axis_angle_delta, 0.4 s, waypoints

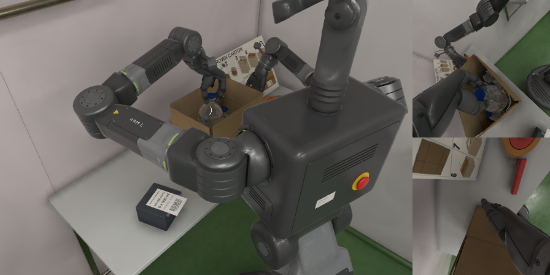R 586 -216 980, 5 96 -29, -2 -29 -96, 28, tips 55 104 74, 26 140 101, 4 154 102, -18 145 97, -40 123 85. L 410 10 1118, -1 14 -99, -12 98 14, 20, tips 15 -29 124, 25 -63 126, 6 -65 125, -10 -43 56, -22 -42 51. Base. Camera -367 460 1705, 67 -37 -64, -49 -87 -2

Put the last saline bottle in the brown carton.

right position: 0.0 0.0 0.1; rotation: -0.17 -0.97 -0.16 0.1; gripper: 2.8; thumb: 0.0 0.0 0.0; index: 0.1 0.4 -0.5; middle: 0.0 0.0 0.0; ring: 0.0 0.0 0.0; little: 0.0 0.0 0.0
left position: -0.5 0.5 -8.4; gripper: 0.6; thumb: 0.3 -2.7 -1.0; index: -0.3 1.5 -0.5; middle: 0.0 1.3 -0.5; ring: 0.0 0.0 0.1; little: 0.0 0.0 0.0
